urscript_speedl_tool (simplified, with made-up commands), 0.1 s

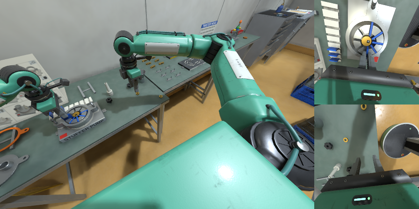R -119 361 418, 0 100 1, 60 0 -80, 38. L -445 418 284, 0 100 0, 60 0 -80, 5. Base. Camera 522, 0 77 64, 100 0 0

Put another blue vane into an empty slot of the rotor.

right: speedl(in_tool([0.000, 0.000, 0.000, 0.00, 0.00, 0.00]), a=5)
right: rq_move(167)
left: speedl(in_tool([0.001, 0.002, 0.025, 0.00, 0.00, 0.00]), a=5)
left: rq_move(255)
set_base([0.000, 0.000, 0.00])
